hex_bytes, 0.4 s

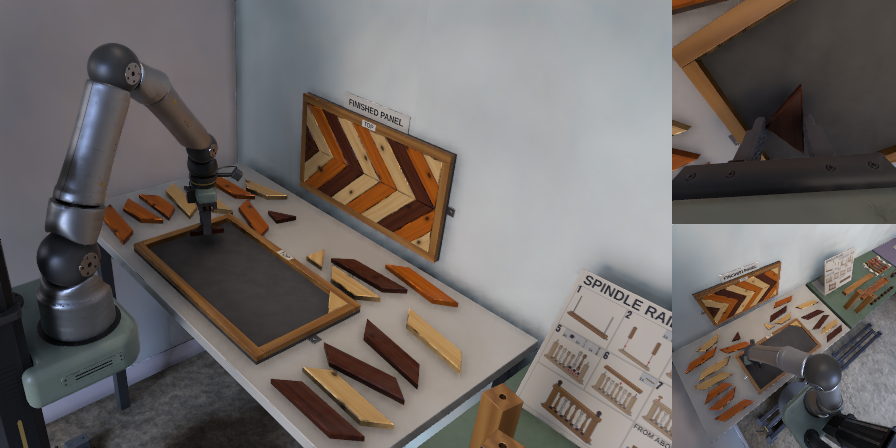R -294 832 1446, 0 100 0, 34 0 -94, 43. Base. Camera 888, 3 49 87, 100 -6 0

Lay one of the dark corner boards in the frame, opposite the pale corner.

57A7BE89A80A800C75B35800800800
